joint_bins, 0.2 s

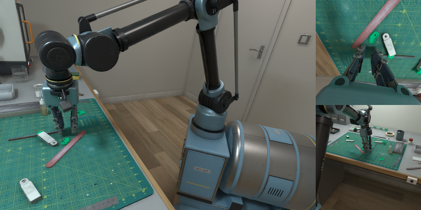R joints -51 30 114 -13 94 108, 762 542 39, 12 -19 -97, 84 54 0, 25. Camera 391 964 371, 17 -90 -41, -96 -23 12

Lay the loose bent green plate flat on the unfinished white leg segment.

128 129 130 128 128 128 52
